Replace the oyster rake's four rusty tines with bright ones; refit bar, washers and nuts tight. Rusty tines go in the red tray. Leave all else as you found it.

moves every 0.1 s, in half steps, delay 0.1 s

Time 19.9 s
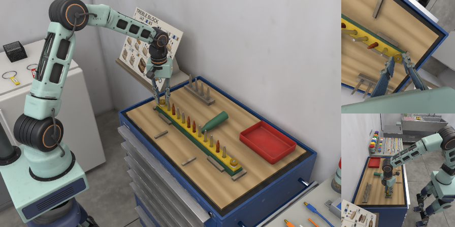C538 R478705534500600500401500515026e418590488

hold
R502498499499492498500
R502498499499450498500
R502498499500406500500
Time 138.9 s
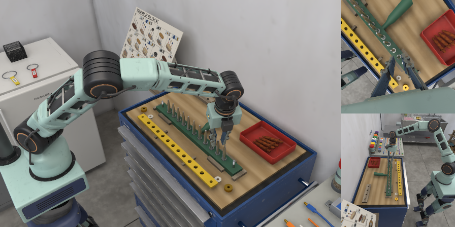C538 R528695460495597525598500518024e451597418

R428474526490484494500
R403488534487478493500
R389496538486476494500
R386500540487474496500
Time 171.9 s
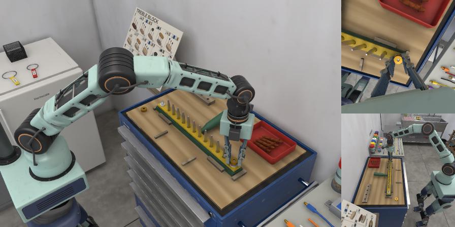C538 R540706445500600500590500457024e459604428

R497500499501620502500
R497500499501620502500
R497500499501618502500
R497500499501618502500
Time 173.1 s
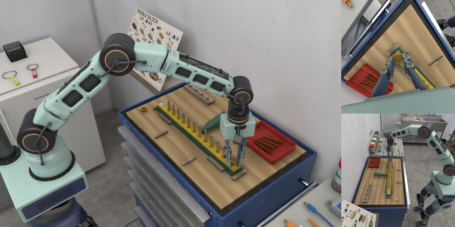C538 R540706444500600500400500498024e458602447

R498500501501618502500
R500500500501618502500
R500500500501612502500
R500498500499570503500
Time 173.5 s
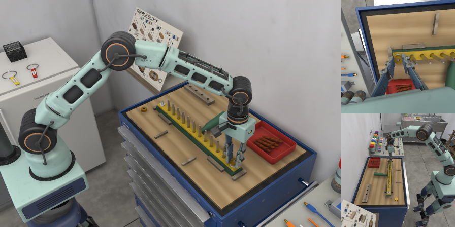C538 R540706444501600500436500577024e458603454

hold
R500498500501504502500
hold
R500500500500500500510
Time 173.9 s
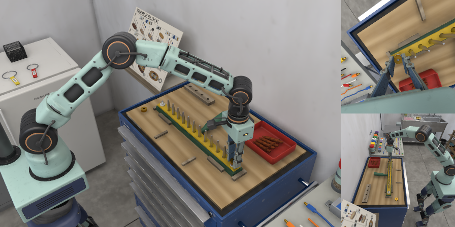C538 R540706444500600500463500593024e459605456

R500500500500500500509
hold
hold
R500500500500492500500
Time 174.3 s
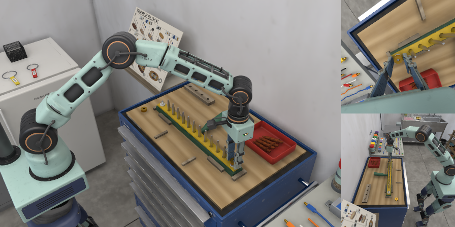C538 R540706444500600500463500593034e459605456

R500500500500450500500
R500498500500404500500
R502498499502384499500
R500498500502382499500e499492462
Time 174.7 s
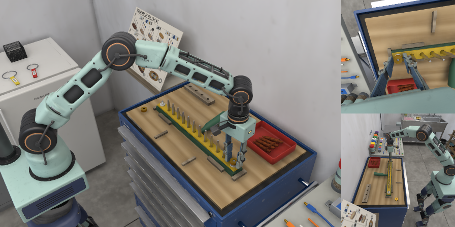C538 R540706444500600500425500566034e459604454

R500500500499380498500
R500500500499380498500
R500498500500380500500
R499498498500380500500
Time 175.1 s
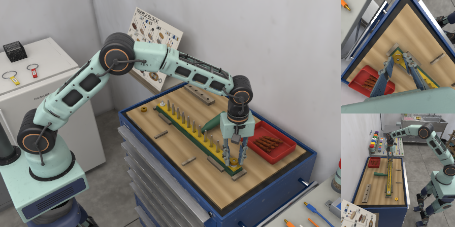C538 R540706444500600500404500471034e458602445

R500500500500380500500
R500500500500380500500
R500500500500382500500
R500500500500380500500e502502463
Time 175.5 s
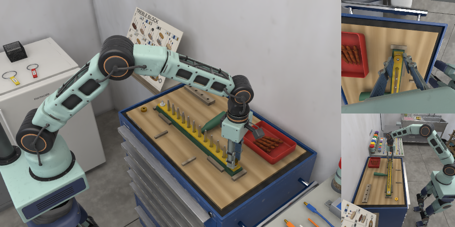C538 R540706444500600500452500412034e458602441

R500500500500380500500
R500500500500382500500
R500498500500380500500
R500498500500380500500
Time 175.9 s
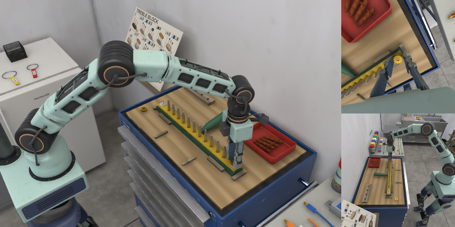C538 R539706444500600500549500413034e459603432

R500500500500382500500
R500500500500382500500
R500500500500380500500
R500500500499380498500e501512466
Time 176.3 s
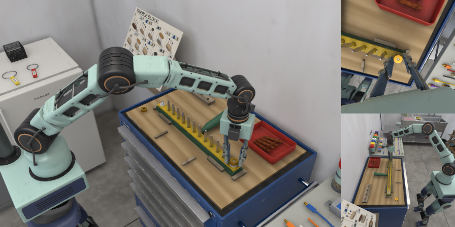C538 R539706444500600500599500484034e459605426

R500500500499380498500
R500500500500380500500
R500500500500380500500
R500500500500390500466
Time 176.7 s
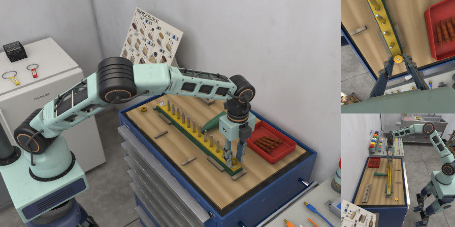C538 R539706444500600500581500558034e460607421

R498500501500432500500
R500500500500474500500
R499500498
hold
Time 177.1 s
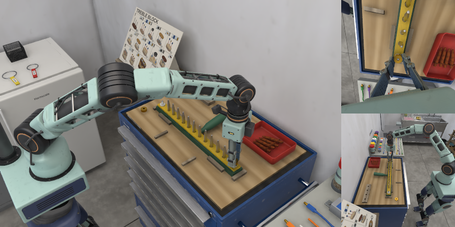C538 R539706445500600500550500587026e460609418

hold
R499500498500510500500
R499500498500550500500
R499500498500594500500
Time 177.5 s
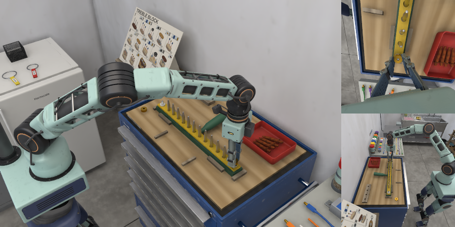C538 R539706445500600500556500583026e460608418

R500500500500616500500e498488523
R498500501501622502500
R500500500501620502500
R500500500501620502500
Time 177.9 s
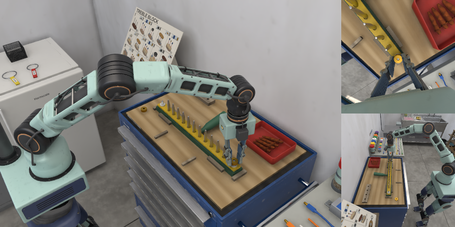C538 R539706444500600500599500512025e459606423

R500500500501618502500
R500500500501620502500
R500500500501620502500
R500500500501620502500
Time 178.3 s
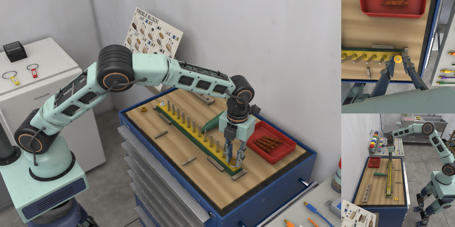C538 R539706444500600500563500422025e459603431

R500500500501618502500
R500500500501620502500
R500500500501620502500e500498522
R500500500501620502500
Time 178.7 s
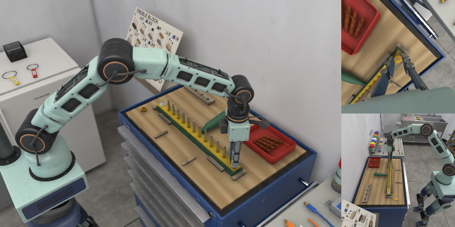C538 R540706444500600500490500400025e458602437

R500500500501620502500
R500500500500618500500
R499500498500620500500
R499500498500620500500
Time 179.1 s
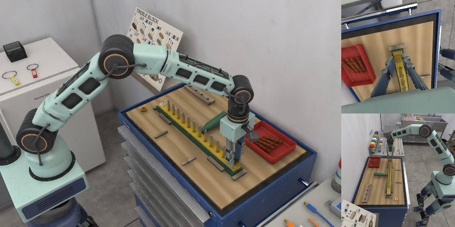C538 R540706444500600500416500445025e458602442

R499500498498620501500
R499500498499620503500
R499500498501620502500
R499500498501618502500
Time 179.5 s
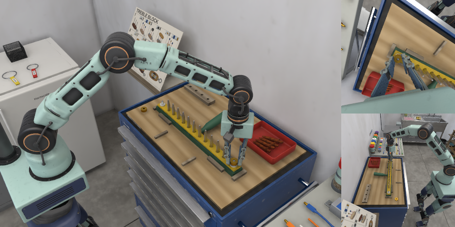C538 R540705444501600500409500542025e458603451

R499500498499620503500e501508524
R499500498499612503500
R499500498499570503500
hold
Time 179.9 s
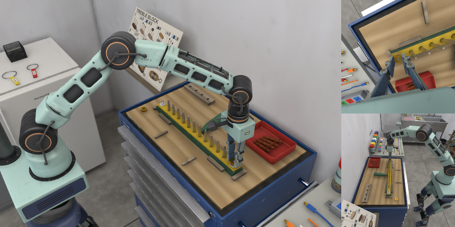C538 R540705444500600500459500591025e458604454

hold
R499500498500500500500
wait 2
R499500498500500500510
R499500498500500500509
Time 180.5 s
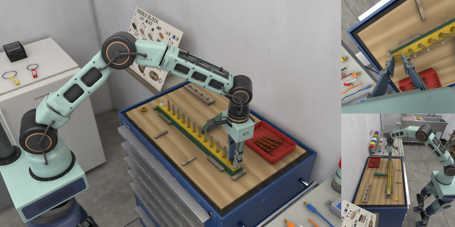C538 R540705444500600500463500593025e458604455

hold
hold
R499500503500490500500
R501500502500450500500
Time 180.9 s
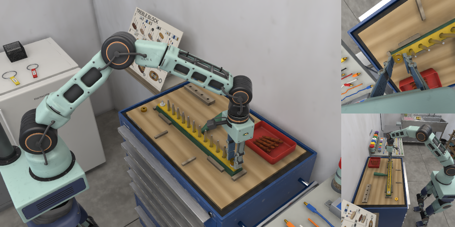C538 R540705443500600500463500593034e458604455

R500500500500406500500
R500500500500386500500
R500500500500380500500
R500500500502380499500
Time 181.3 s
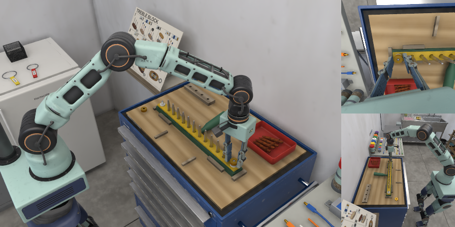C538 R540705444500600500412500548034e458603450

R500500500502380499500
R500500500499380498500
R500498500499380498500e498496465
R500498500500380500500
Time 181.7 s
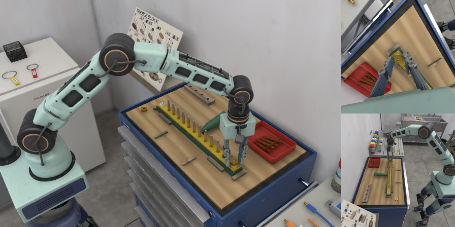C538 R540706444500600500408500461034e458602444

R499500498500380500500
R500502500500380500500
R501500502500380500500
R500500500500382500500
